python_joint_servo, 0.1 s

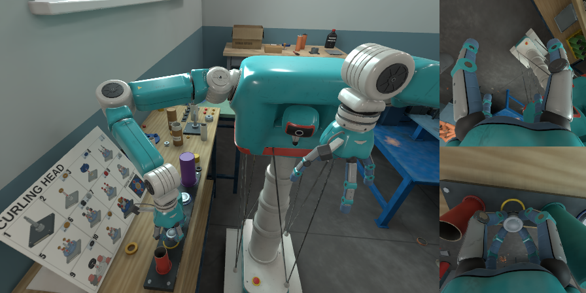R joints 51 81 -72 116 -101 68 87, 369 -390 63, 0 0 -100, -77 64 0, 30, tips 0 -21 123, 22 0 123, 0 23 123, -22 0 123. L joints 106 23 -66 78 -75 100 -10, 418 -22 355, 0 0 -100, 0 -100 0, 126, tips 0 73 123, 73 0 123, 0 -73 123, -73 0 123. Torso joints 527. Base. Camera 768 -230 663, -82 -4 -57, -6 100 2
right.servo_j([0.887, 1.422, -1.256, 2.016, -1.761, 1.181, 1.520])
right.gripper.move(0.030)
right.move_thumb(0.000, -0.021, 0.123)
right.move_index(0.022, 0.000, 0.123)
right.move_middle(0.000, 0.023, 0.123)
right.move_ring(-0.022, 0.000, 0.123)
left.servo_j([1.844, 0.397, -1.152, 1.367, -1.316, 1.754, -0.176])
left.gripper.move(0.126)
left.move_thumb(0.000, 0.073, 0.123)
left.move_index(0.073, 0.000, 0.123)
left.move_middle(0.000, -0.073, 0.123)
left.move_ring(-0.073, 0.000, 0.123)
torso.move(0.527)
base.move(0.000, 0.000, 0.000)

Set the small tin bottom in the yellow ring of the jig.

right.servo_j([0.881, 1.412, -1.261, 1.997, -1.760, 1.180, 1.508])
right.gripper.move(0.015)
right.move_thumb(0.000, -0.015, 0.120)
right.move_index(0.013, 0.000, 0.120)
right.move_middle(0.000, 0.013, 0.120)
right.move_ring(-0.013, 0.000, 0.120)
left.servo_j([1.844, 0.397, -1.152, 1.366, -1.317, 1.754, -0.176])
